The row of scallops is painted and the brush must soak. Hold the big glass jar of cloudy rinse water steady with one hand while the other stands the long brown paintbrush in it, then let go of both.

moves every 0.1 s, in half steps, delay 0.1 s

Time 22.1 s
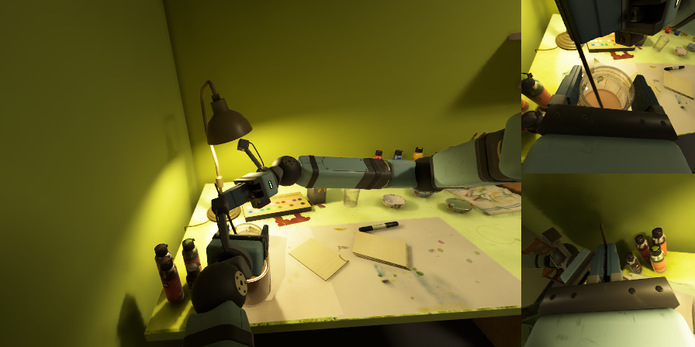C524 R474565357422509438444535575003e609575398 L486581354513521597599500487075e494597213

R502510499500500500521
R500504500
hold
hold
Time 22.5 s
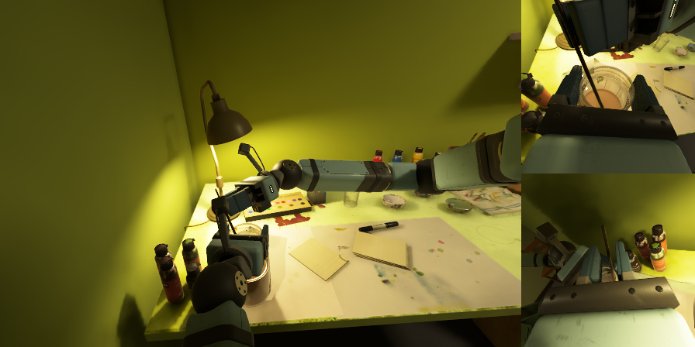C524 R474567357422509438444535575024e609575398 L486581354513521597599500487075e494597213

hold
R504498505
R512498510
R521498516
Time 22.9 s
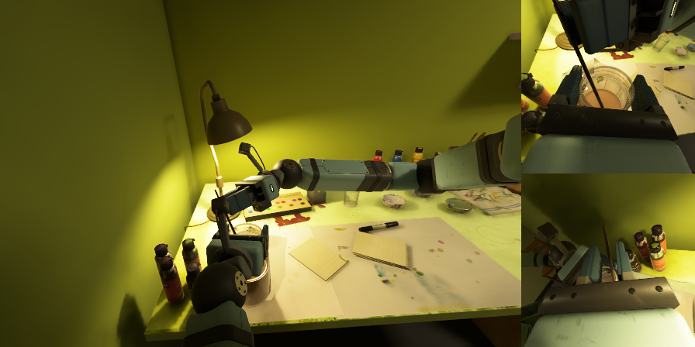C524 R476566358422509438444535575024e610575398 L486581354513521597599500487075e494597213

R528498522
R532496524
R531496523500500500540
R522498518500500500540
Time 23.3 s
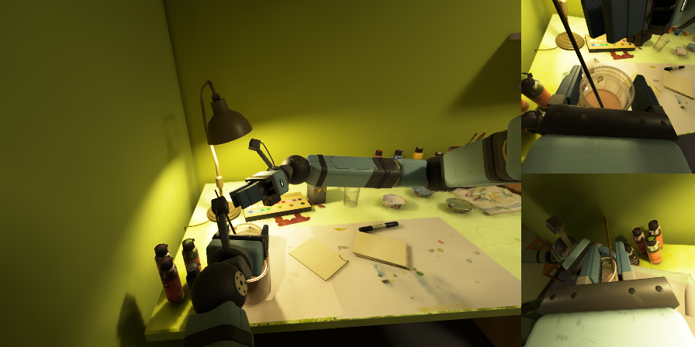C524 R482566363422509438444535575024e618573398 L486581354513521597599500487075e494597213

R514498511500498500540
R507500505500498500540
R501500502500500500540
R498500501500500500530
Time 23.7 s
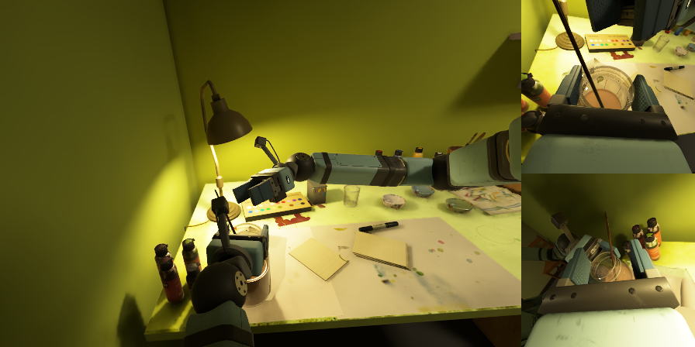C524 R484565365422509437444535575064e620573397 L486581354513521597599500487075e494597213

hold
hold
hold
L500500500500500500519
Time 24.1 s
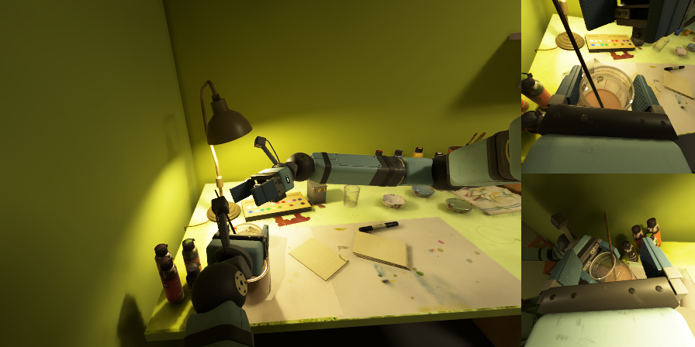C524 R484565365423509437444535575094e619573397 L486581354513521597599500487075e494597213

hold
hold
hold
R504502498503500501500 L497498495
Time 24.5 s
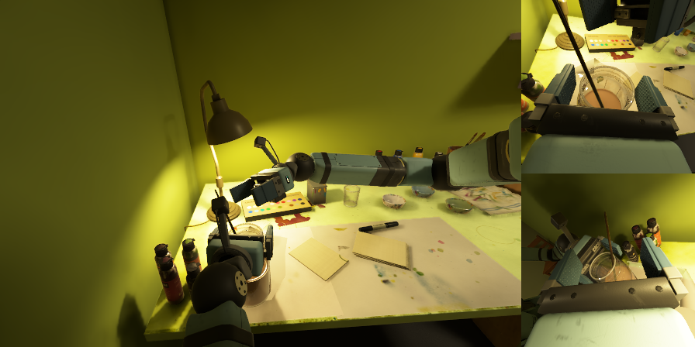C524 R484565365423509437444535575094e619573397 L486581354513521597599500487094e494597213

R510508497506500504500 L498498487
R519516493512500507500 L497496475
R529526490519500511500 L493492459
R536534487522498514500 L493488445
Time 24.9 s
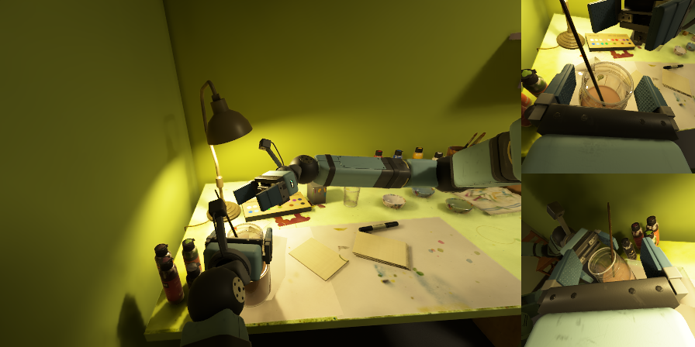C524 R488569364422511438442525578094e624574395 L485580348512521597599500487094e494599209

R541538484525498515500 L493486441e517528458
R534536483525498515500 L493488441
R522532481521498512500 L492488444
R501526475515498508500 L493490454
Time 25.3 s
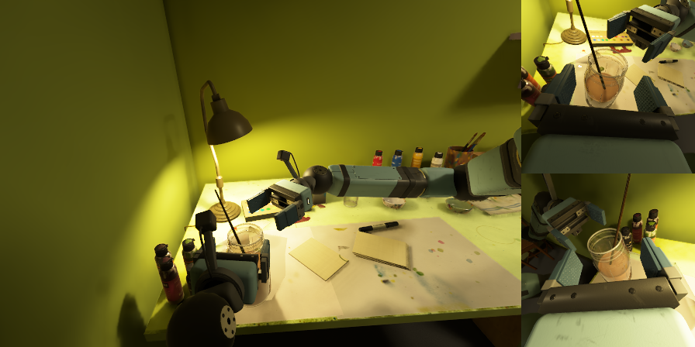C524 R495576360422513439440506579094e630577390 L484577337512521597599500487094e496603201

R481518469507498505500 L496494469
R466510467 L497498484
R460508468
R462508472502500499500 L500500500
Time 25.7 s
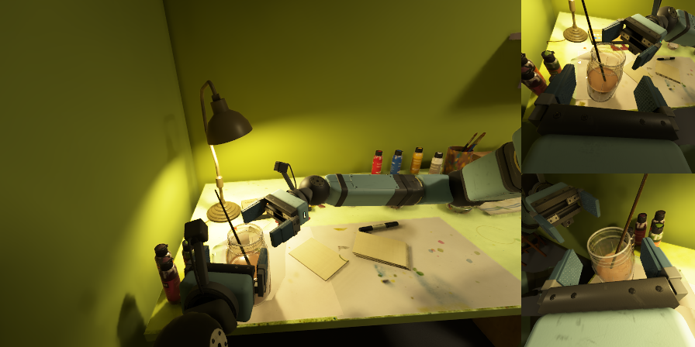C524 R489580353422513439439500579094e625581390 L483576331512521597599500487094e495604195

R465506475
R472504480
R482504486
R492502493
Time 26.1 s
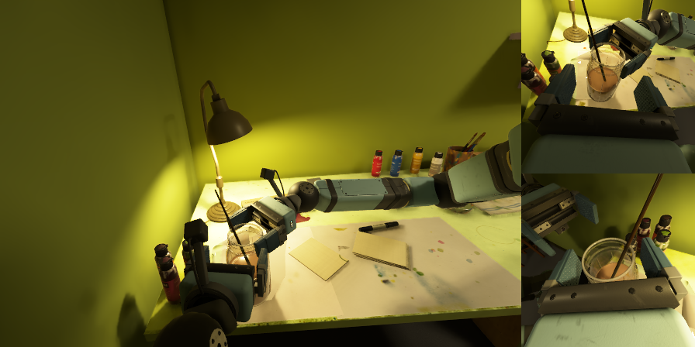C524 R483581349422514439439500579094e619582391 L483576331512521597599500487094e495604195

R496500497
hold
hold
R500500500500500500460
R500500500500500500460
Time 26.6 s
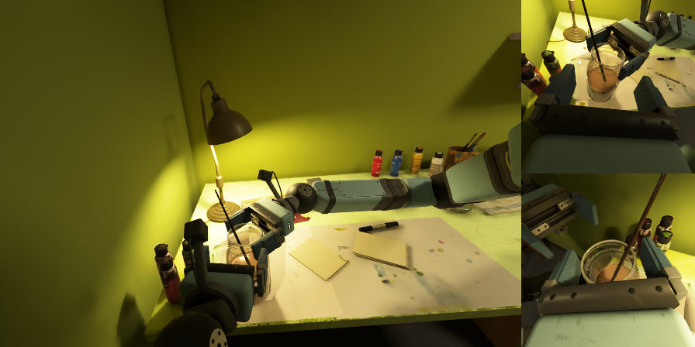C524 R482581348422514439439500579094e617583391 L483576331513521597599500487094e495604195

R500500500500500500460
R500500500500500500460
R500500500500500500490
R500500500500500500490
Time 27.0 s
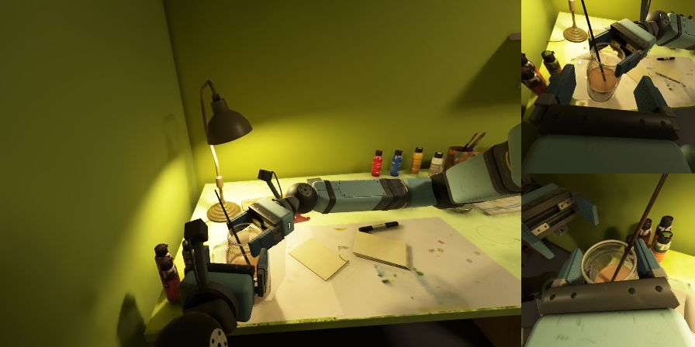C524 R482581348422514439439500579075e617583391 L483576331513521597599500487094e495604195

R500500500500500500490
hold
hold
hold
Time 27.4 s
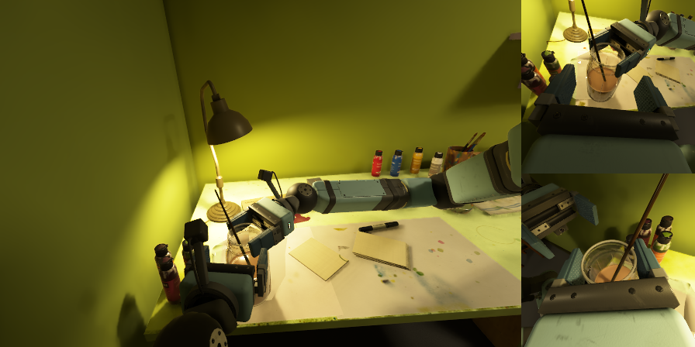C524 R482581348422514439439500579075e617583391 L483576331513521597599500487094e495604195

hold
R501492502500502500500
R503482505500504500500
R511464517498506501500
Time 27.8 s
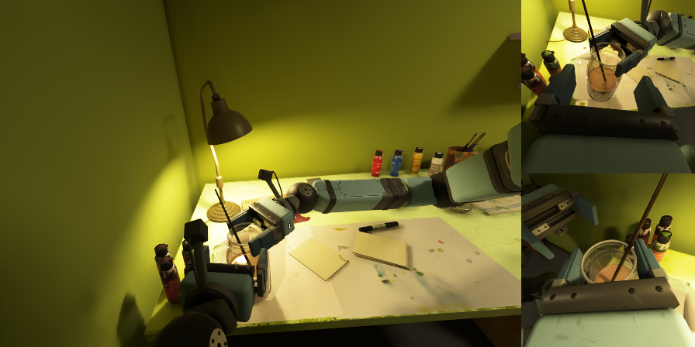C524 R482580348421514440440500580075e617582391 L483576331513521597599500487094e495604195

R523450533498510501500
R534442552501512502500
R543446566501514502500
R548454575501516502500
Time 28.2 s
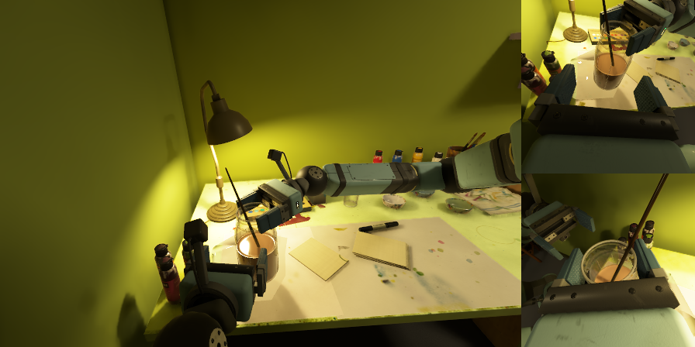C524 R488570357417515446446500584075e624574395 L483576331513521597599500487094e495604195

R550462580501516502500
R553468581499514503500
R554472583497514504500
R555472585499516503500
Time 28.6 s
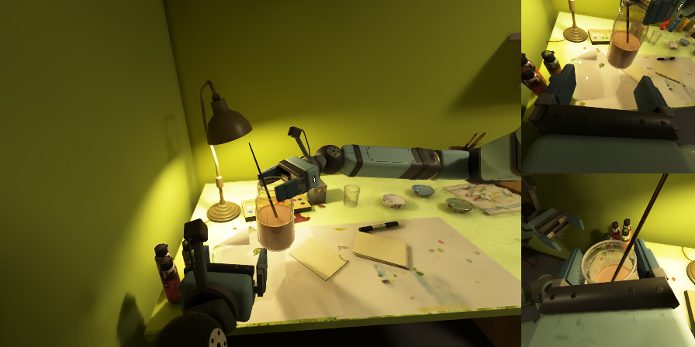C524 R500563375412515456455500590075e638567393 L483576331513521597599500487094e495604195

R553472585499516503500
R553472585500516504500e541514465
R553474585500516504500
R550478589499516503500
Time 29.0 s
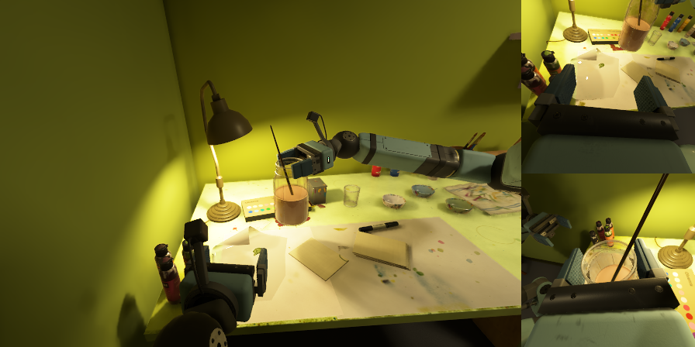C524 R512558393407515467466500594075e649569385 L483576331513521597599500487094e495604195

R543482593499516503500
R533488595501516502500
R527492600501516502500e497502499
R523494602499516503500e492500506
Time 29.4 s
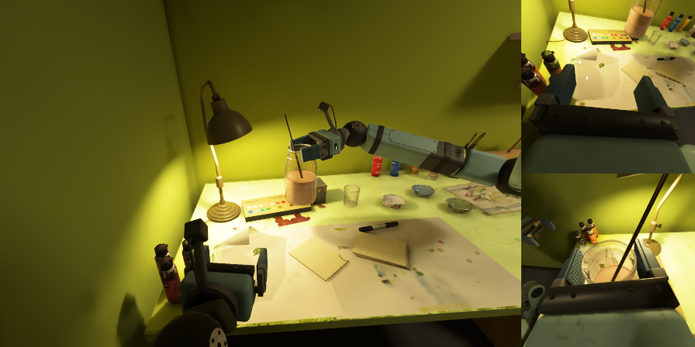C524 R520556414404515477477500597075e653571381 L483576331513521597599500487094e495604195

R523496602499516503500e489500510
R521496603500516500500
R521496603500516500500
R523494602501516502500
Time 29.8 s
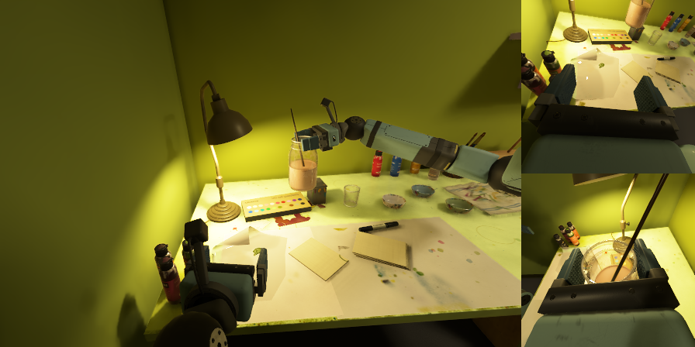C524 R525556436402515489488500599075e651570384 L483576331513521597599500487094e495604195

R523496602499518503500
R523496602498516501500e477486522
R522498600500516500500e477482525
R522500600500516500500e473484527
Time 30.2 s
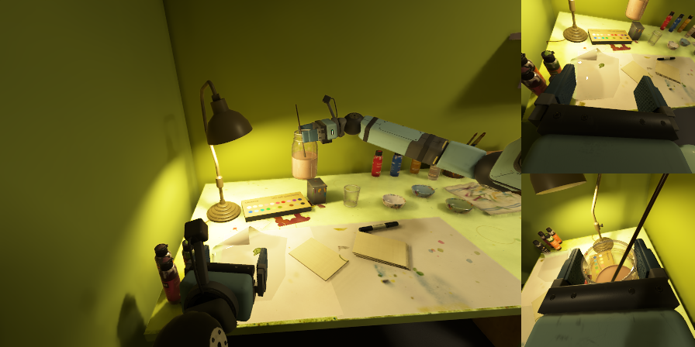C524 R530556459401514500500500600075e646569388 L483576331513521597599500487094e495604195

R521506599500516500500e470488526
R519520589500516500500e469496519
R516536574500516500500e472504511
R513558554498516501500e476518501
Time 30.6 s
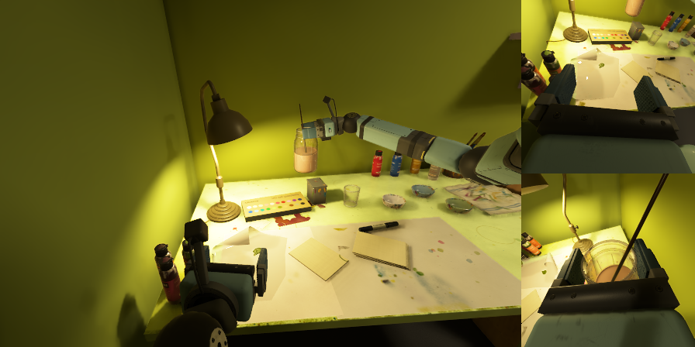C524 R534560479402514512512500599075e639567393 L483576331512521597599500487094e495604195

R509572538498514501500e479528493
R506572522498510501500e481532489
R503560510500506500500e484528490
R503542501e489520492
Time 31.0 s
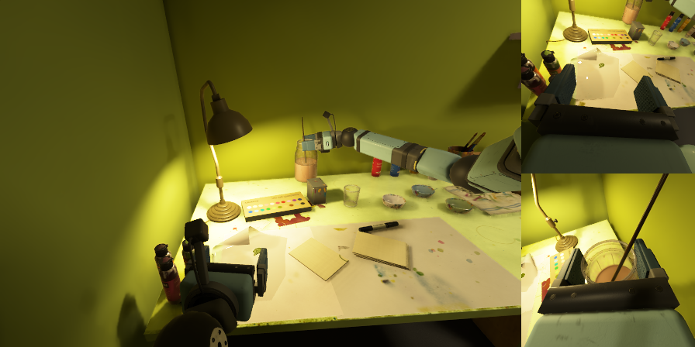C524 R536578487403514521521500598075e633574392 L483576331512521597599500487094e495604195

R502524499e493512495
R501512497e496506497
R499502498
hold
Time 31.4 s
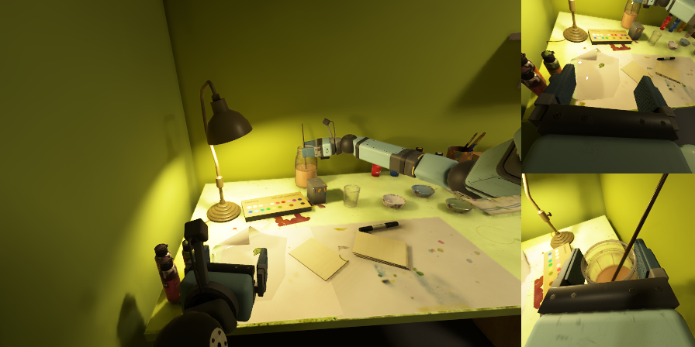C524 R536581487403514521521500598075e632575391 L483576331513521597599500487094e495604195

hold
R502502499500500500519
R502504499
hold
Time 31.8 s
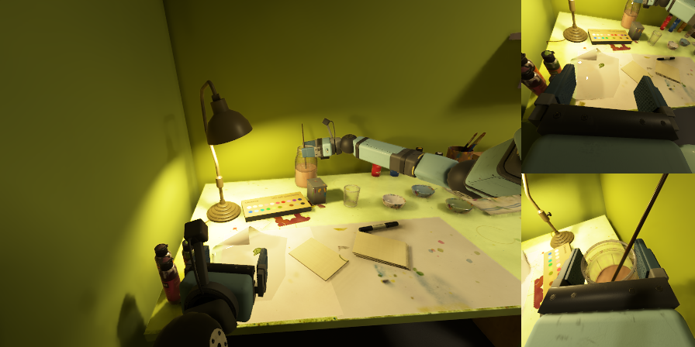C524 R536581487403514521521500598088e632575391 L483576331513521597599500487094e495604195

hold
hold
R504498498
R512498497
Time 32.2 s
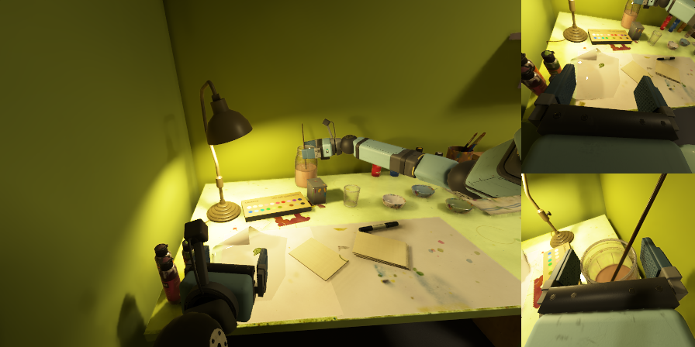C524 R536582487403514521521500598094e632575391 L483576331513521597599500487094e495604195

R528496493
R542494491
R554492487
R560490486
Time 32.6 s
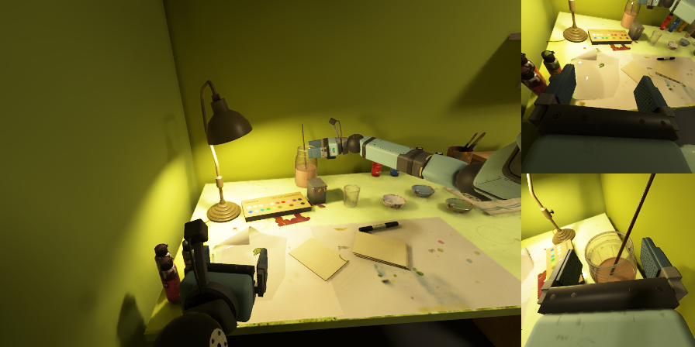C524 R543580485403514521521500598094e636576389 L483576331513521597599500487094e495604195

R565484482
R564476476e552494470
R561470470e553492467
R556468468e549494467
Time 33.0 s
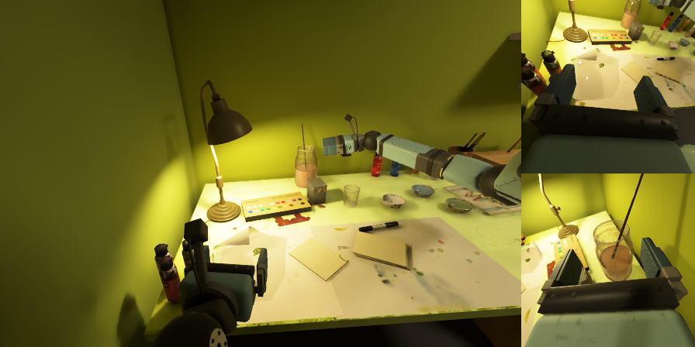C524 R559575479403514521521500598094e649575381 L483576331513521597599500487094e495604195

R545474474
R530482483
R516490492
hold
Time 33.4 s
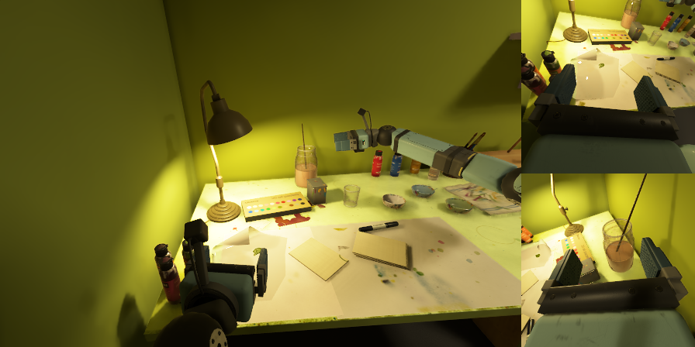C524 R566571475403514521521500598094e655575377 L483576331513521597599500487094e495604195

hold
hold
hold
hold
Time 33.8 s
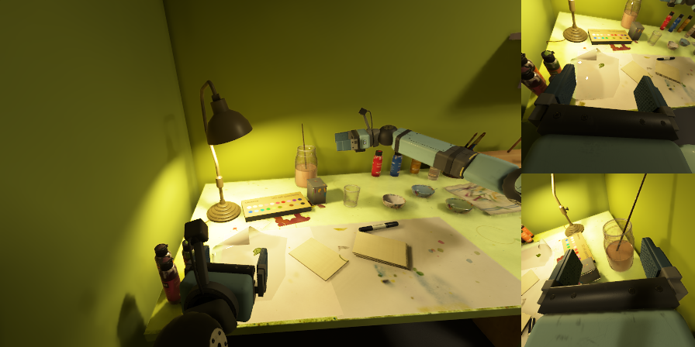C524 R567571475403514521521500598094e655575376 L483576331513521597599500487094e495604195

hold
hold
hold
hold
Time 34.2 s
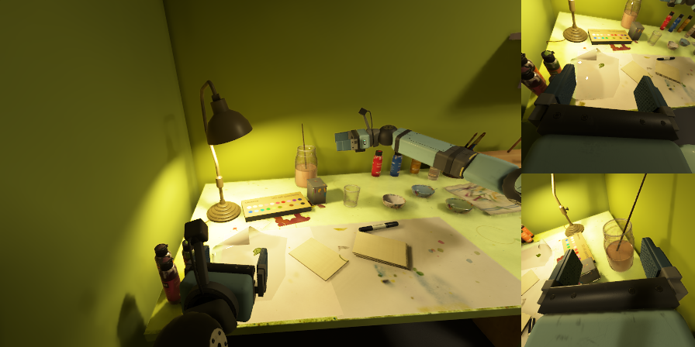C524 R567571475403514521521500598094e655575376 L483576331513521597599500487094e495604195

hold
hold
hold
hold
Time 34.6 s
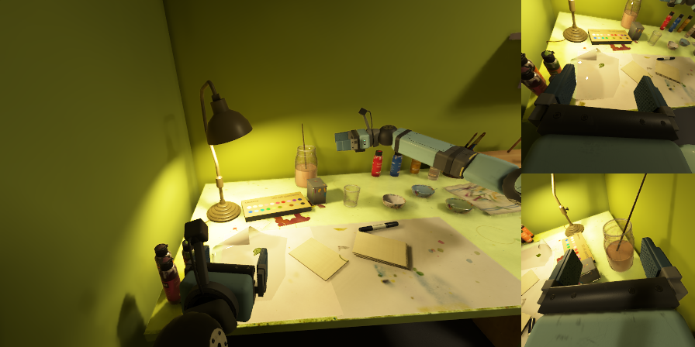C524 R567571475403514521521500598094e655575376 L483576331513521597599500487094e495604195

hold
hold
hold
hold
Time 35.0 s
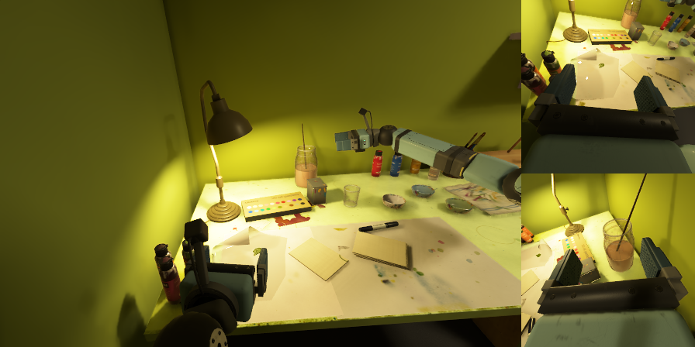C524 R567571475403514521521500598094e655575376 L483576331513521597599500487094e495604195

hold
hold
hold
hold
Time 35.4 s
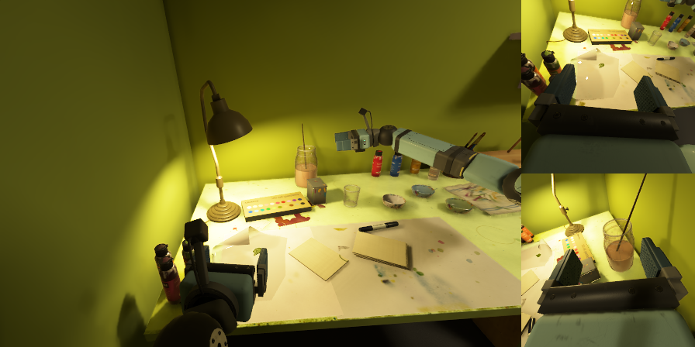C524 R567571475403514521521500598094e655575376 L483576331513521597599500487094e495604195

done
